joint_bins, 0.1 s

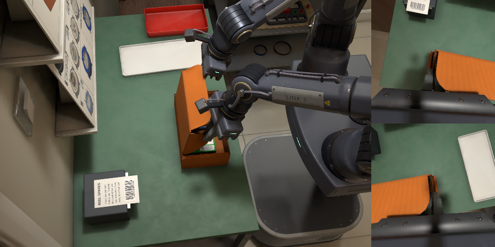R joints -63 30 -47 103 -7 43 29, 481 -86 163, 34 -3 -94, -10 -100 -1, 2. L joints -25 22 1 104 -38 50 52, 482 98 163, 35 3 -94, 10 -99 1, 2. Torso joints 424. Base. Camera 620 555 1035, -8 -49 -87, -99 12 3

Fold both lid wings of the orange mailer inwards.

115 129 117 143 119 107 141 0 119 125 121 142 105 115 153 0 128 128 128 128
